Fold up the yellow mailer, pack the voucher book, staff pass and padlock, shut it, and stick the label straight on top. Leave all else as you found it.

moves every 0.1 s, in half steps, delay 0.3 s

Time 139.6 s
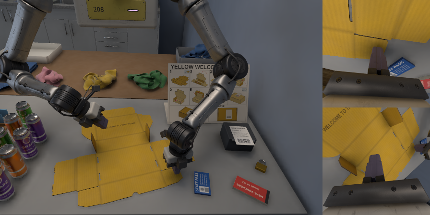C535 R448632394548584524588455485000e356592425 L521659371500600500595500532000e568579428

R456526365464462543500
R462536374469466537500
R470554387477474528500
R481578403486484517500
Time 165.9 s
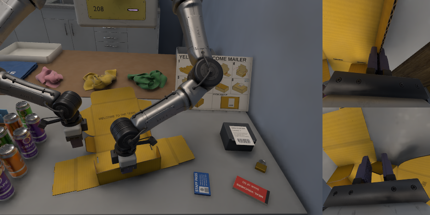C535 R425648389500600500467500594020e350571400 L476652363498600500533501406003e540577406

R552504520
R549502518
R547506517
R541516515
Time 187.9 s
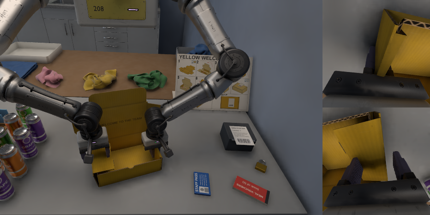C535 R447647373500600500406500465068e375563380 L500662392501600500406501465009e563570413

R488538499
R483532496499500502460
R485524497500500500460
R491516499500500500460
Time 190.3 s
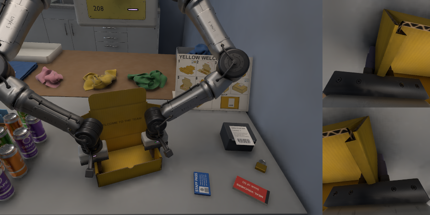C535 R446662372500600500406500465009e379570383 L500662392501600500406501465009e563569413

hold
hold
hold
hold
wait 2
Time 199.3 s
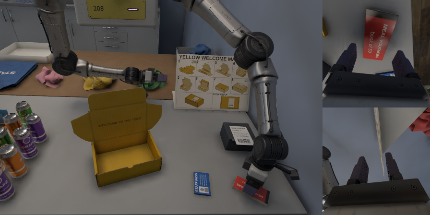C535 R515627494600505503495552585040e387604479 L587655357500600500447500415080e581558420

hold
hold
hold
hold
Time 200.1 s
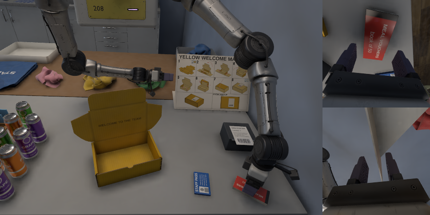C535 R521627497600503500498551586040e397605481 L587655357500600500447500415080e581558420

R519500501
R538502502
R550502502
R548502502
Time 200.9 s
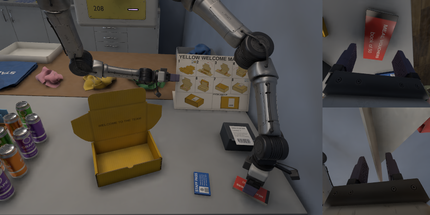C535 R531627498600502500499551586040e408604480 L587655357500600500447500415080e581558420

hold
R497500500500500500460
hold
hold
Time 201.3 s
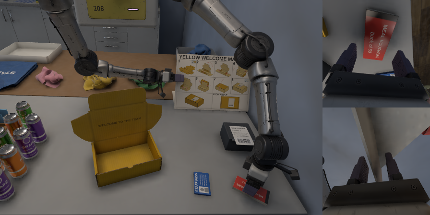C535 R535628498600503500498551586040e412604480 L587655357500600500447500415080e581558420

hold
hold
hold
hold
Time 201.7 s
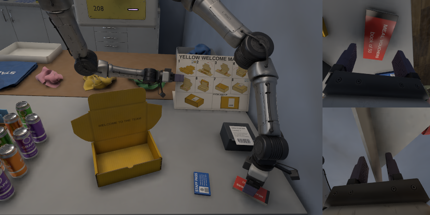C535 R535627498600502500499551586037e412604480 L587655357500600500447500415080e581558420

hold
hold
R500502500
hold
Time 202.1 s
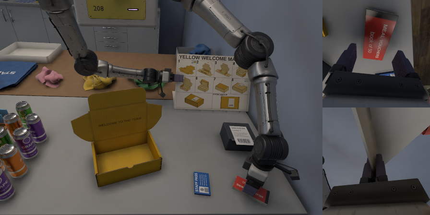C535 R535627498600502500499550586003e412604480 L587655357500600500447500415080e581558420

hold
R497500488
R491500471
R485500452499498502500
R480498439
R475500428497498500500
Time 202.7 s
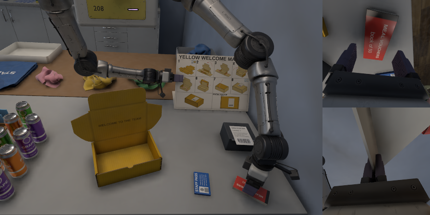C535 R535627497600502501498550587003e412604480 L587655357500600500447500415080e581558420

R474500423497498500500
R475500421500498500500
R477500425497498500500
R479500436
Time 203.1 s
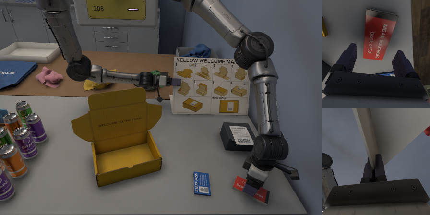C535 R529627482600503504495550586003e405607467 L587655357500600500447500415080e581558420

R483500448499500502500
R488502462
R491502474497500500533
R495502487
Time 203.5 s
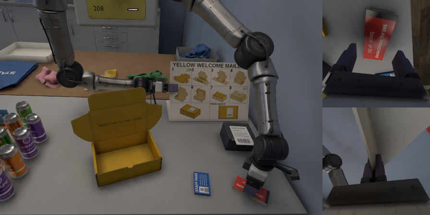C535 R525627469600503506494550586003e400608455 L587655357500600500447500415080e581558420

hold
hold
hold
R500500500500500500500
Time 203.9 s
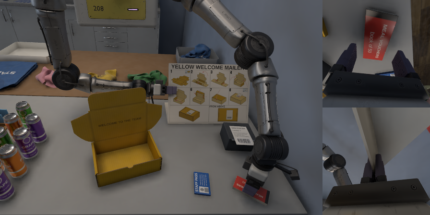C535 R524627465600502506493550586003e399608451 L587655357500600500447500415080e581558420

hold
hold
hold
hold
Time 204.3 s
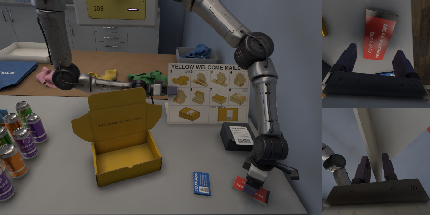C535 R524627465600503506493550586036e399608451 L587655357500600500447500415080e581558420

hold
hold
R503500500
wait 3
R457498499
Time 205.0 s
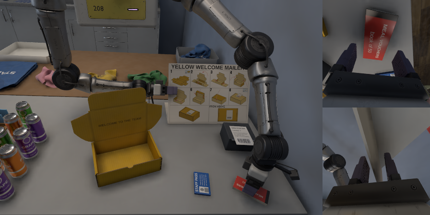C535 R524628465600503506493550586036e399608451 L587655357500600500447500415080e581558420

R413496494499500502500
R379498487497498508500
R375496479495496514500
R373494471492494521500
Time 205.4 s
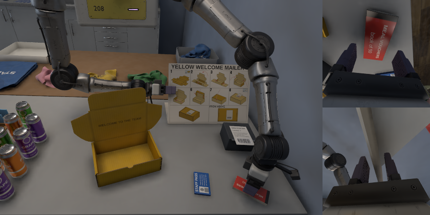C535 R520627465600503506493551586036e397608451 L588655357500600500447500415080e581558420

R370494466490492527500e370456506
R364494464490490532500e373446505
R363492461490490532500e379438494
R364492457490490532500e386430480
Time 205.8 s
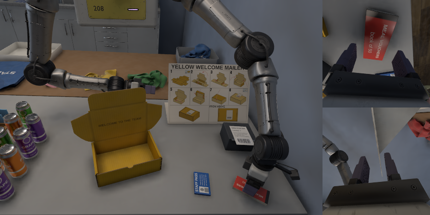C535 R494626460598515509484553583036e372603451 L588655357500600500447500415080e581558420

R368494450488490531492e394422466
R373496441487490532500
R381496429488490533500
R387498417489490536500
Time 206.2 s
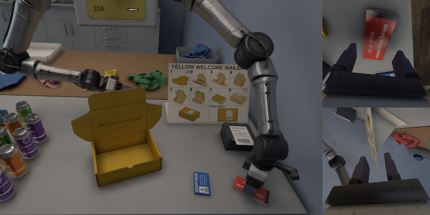C535 R462625451590540514464553577036e341587449 L587655357500600500447500415080e581558420

R393500406489488536500
R395502400487488535500
R396502398487488535500
R400500399486490537500
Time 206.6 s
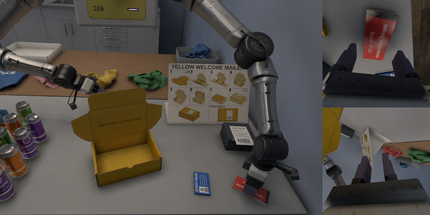C535 R439624435576563516446548569028e326569436 L587655357500600500447500415080e581558420

R408500398488490538496
R429502393488490538500
R453504387488488538500
R486506382486488537500
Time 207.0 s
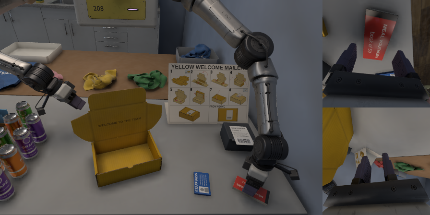C535 R420624416559579515432540561028e321556428 L587655357500600500447500415080e581558420

R511508378485488538500
R534510374486488540500
R545510372485488541500
R550508371485488541500
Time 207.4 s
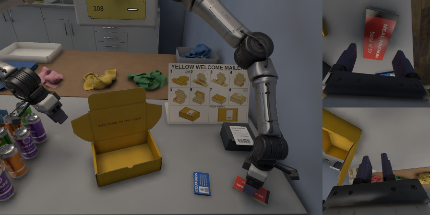C535 R413625390532594510417523550024e326555415 L587655357500600500447500415080e581558420

R547508379485490538500
R531504422490494525500
R515502469
hold
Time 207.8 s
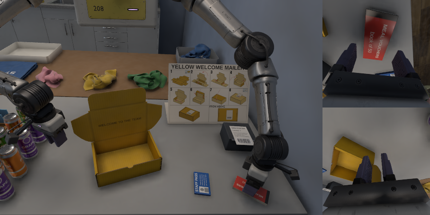C535 R420626367507600504410505543024e341562400 L587655357500600500447500415080e581558420

hold
hold
hold
R502502501
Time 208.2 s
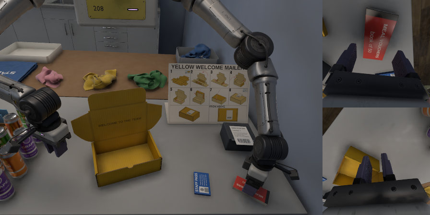C535 R423627360500600501409500541024e350563393 L587655357500600500447500415080e581558420

hold
hold
hold
hold
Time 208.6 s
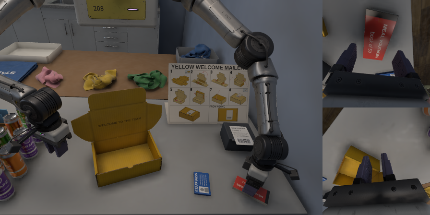C535 R423627361500600501409500541024e350563393 L587655357500600500447500415080e581558420

L507526497
L513550495
L507554497
L503536500498500499500
L503516500
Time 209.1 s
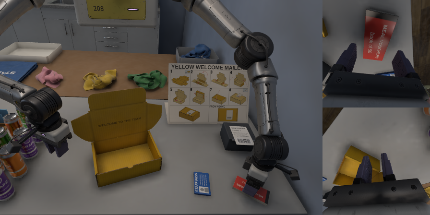C535 R424627360500600500409500541024e351564393 L589658356500600500447500415080e576562418

hold
hold
L500502500500500500496
hold
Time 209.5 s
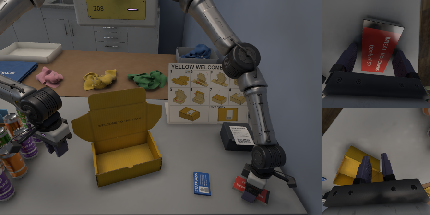C535 R423627361500600500409500541024e351564393 L589664356500600500447500415080e571566416

L500500500
L500500500500500500496
L500500500
L500500500500500500496
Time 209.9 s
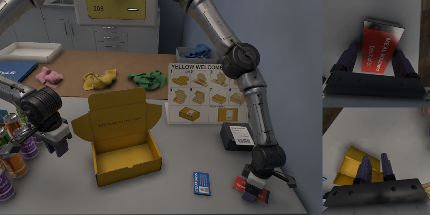C535 R423627360500600500409500541024e351564393 L589665356500600500447500415076e571566416

hold
L500500500500500500496
hold
L500500500500500500496
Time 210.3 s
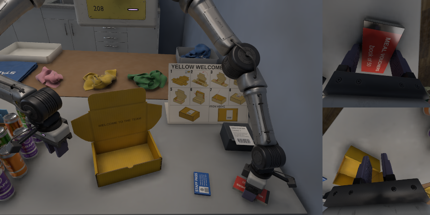C535 R423627360500600500409500541024e351564393 L589665356500600500447500415068e571566416

hold
L500500500500500500496
hold
L500500500500500500496
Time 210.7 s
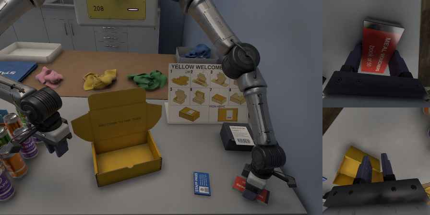C535 R423627360500600500409500541024e350564393 L589664356500600500447500415060e571566416

hold
L500500500500500500496
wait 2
L470484503500504500505e531472508
L441468510500508500500
L426458514500512500500
R500502500 L414454517502514501500
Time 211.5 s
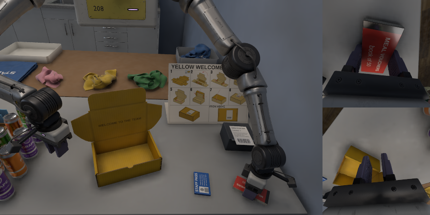C535 R423627360500600500409500541024e350564393 L589664356500600500447500415057e571566416

L396446519502516501500
L387440517500516500500
L387438517500516500500e516462492
L384446518502518501500e503470482
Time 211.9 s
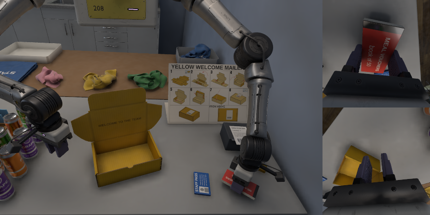C535 R423627361500600501409500541024e351563393 L575657359500600500441500419057e581557420

L381454518502518501500e490482476
L377472520502518501500e477498471
L374484521500518500500
L372496521500520500500
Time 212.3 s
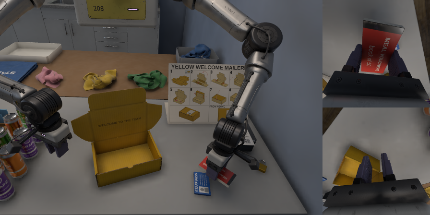C535 R423627361500600501409500541024e351564393 L552645362501600499432500427057e585549419

L372498521500520500500
L372502521502520501500
L372502521502520501500
L373500520500520500500e424522455
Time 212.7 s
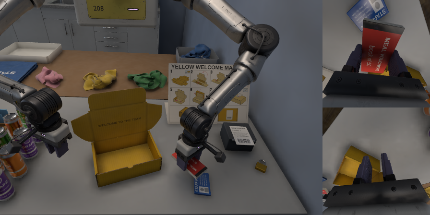C535 R423627360500600501409500541024e351563393 L527641367501600499423500436057e578551412

L372498521499520502500e418520456
L373500520499518502500
L372500521500518500500
L373500522500520500500
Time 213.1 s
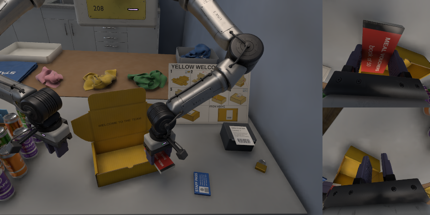C535 R423627360500600501409500541024e351564393 L497641371500600500414500450057e560557401

L377500520500518500500
L419500513500512500500
L467500506
hold
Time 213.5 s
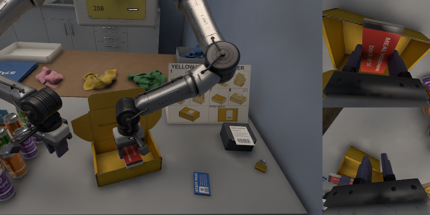C535 R423627360500600501409500541024e351564393 L474641375500600500408500460057e545561396

L506500499
hold
hold
L500536500
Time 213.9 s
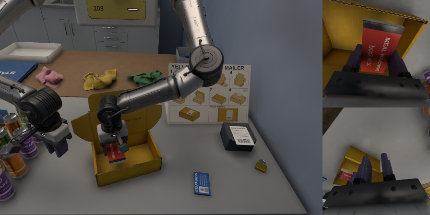C535 R423627360500600500409500541024e351563393 L464642377500600500406500465057e536563395

L500572500
L499590504
L499580502
L501564498
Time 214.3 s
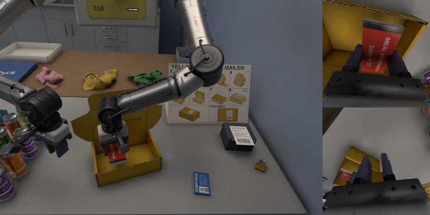C535 R423627360500600500409500541024e351563393 L464644377500600500406500465057e536564395

L501546498499500502514
L500524500
hold
L500500500
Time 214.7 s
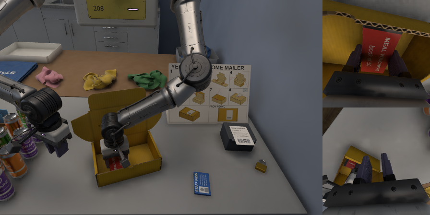C535 R423627360500600500409500541024e351564393 L464661377500600500406500465057e529573401

Le497494493
hold
hold
hold
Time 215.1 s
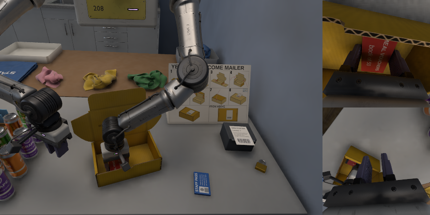C535 R423627360500600500409500541024e351564393 L464663377499600500406499465071e529573401

hold
L500448500
L504398498500500500509
L524386490498504499500
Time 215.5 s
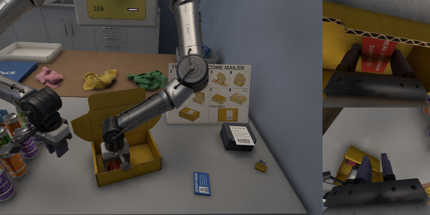C535 R423627360500600500409500541024e351564393 L464663377500600500406500465071e529573400

L547412489501508498500
L581448487501512498500
L607476481500518500500
L628494476500522500500
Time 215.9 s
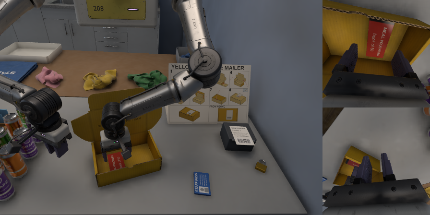C535 R423627360500600500409500541024e351564393 L467646376500600499406499467080e536565396

L631498475503522500500
L631500475501520498500e582460527
L629502474500520500500e575462529
L629510474500522500500e567472533
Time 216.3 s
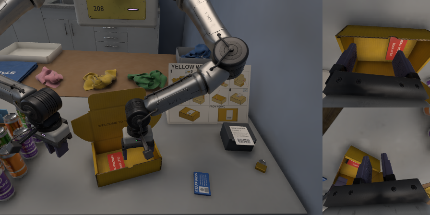C535 R423627360500600500409500541024e350564393 L489641372500600499402500479080e553557397

L628520476500520500500e557480534
L622534477500520500500
L620546477500520500500
L618554479500520500500
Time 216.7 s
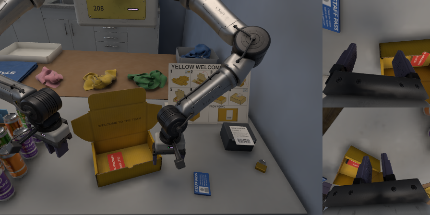C535 R423627360500600500409500541024e351563393 L515642367500600500400500494080e569550404

L611552479500518500500
L572532485498512499500
hold
hold
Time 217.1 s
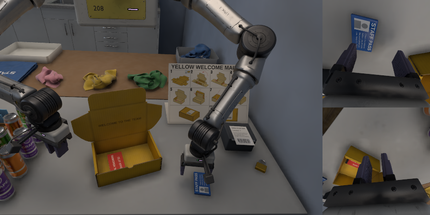C535 R423627360500600500409500541024e351563393 L540652362500600500400500508080e576550410

L497500500
L500504500
L498528499500498500500
L495550497
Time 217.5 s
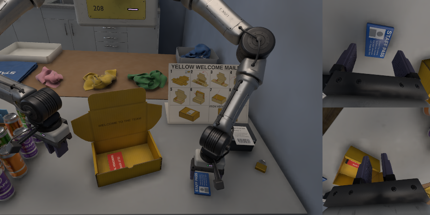C535 R423627360500600500409500541024e351563393 L546655361500600499401500511080e577552412

L494552498500498500500
L498534499500498500500
L503516500
hold
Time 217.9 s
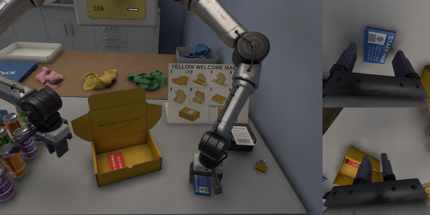C535 R423627360500600500409500541024e351563393 L545662361500600500401500510080e572557411

hold
L498498499500500500496
hold
hold
hold
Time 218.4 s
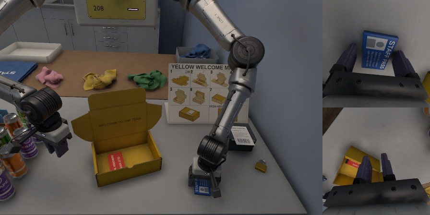C535 R423627360500600500409500541024e351563393 L545664361500600500400500510080e571559411

L500500500500500500496
L500500500500500500496
L500500500500500500496
L500500500500500500496
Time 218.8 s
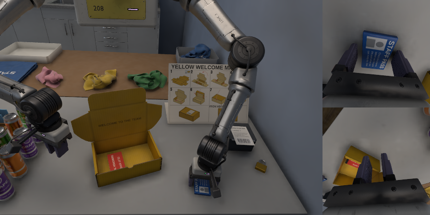C535 R423627360500600500409500541024e351563393 L545664361500600500400500510075e571559411

L502500501500500500496
L502500501500500500496
L500500500500500500496
L500500500500500500496
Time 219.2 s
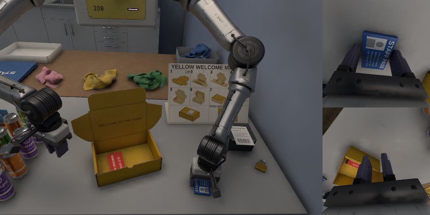C535 R423627360500600500409500541024e351563393 L545664361500600500400500510067e571559411

L500500500500500500496
L500500500500500500496
L500500500500500500496
hold
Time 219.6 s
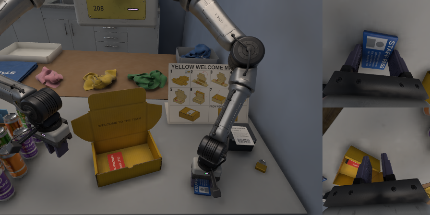C535 R423627360500600500409500541024e351563393 L545664361500600500400500510060e571559411

L500500500500500500496
hold
L500500500500500500505
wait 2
L461470506500494500500e507476487
L424438514500488500500
L400418517500486500500
L400420519502484501500
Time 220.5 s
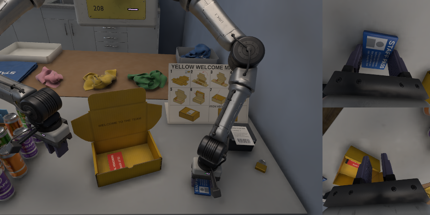C535 R423627360500600500409500541024e351563393 L545664361500600500400500510057e571559411

L396430522500484500500
L393440522500484500500
L386462522500484500500
L382480524502482501500e444510465
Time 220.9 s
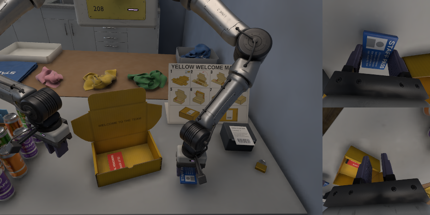C535 R423627360500600500409500541024e350564393 L526648364500600499400500498057e572550406

L375494526502480501500e430522464
L375498524500480500500
L374502525500480500500
L374502525500480500500
